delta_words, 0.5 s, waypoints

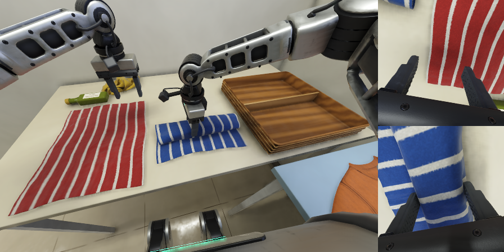R 10 353 314, 1 100 0, -24 0 97, 66. L -213 258 379, 0 100 0, -99 0 -16, 66. Base. Head -9 49. Camera 390, 0 75 66, 100 0 0

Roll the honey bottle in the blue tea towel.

R right 0 tipaway 0 close 5 B500500500
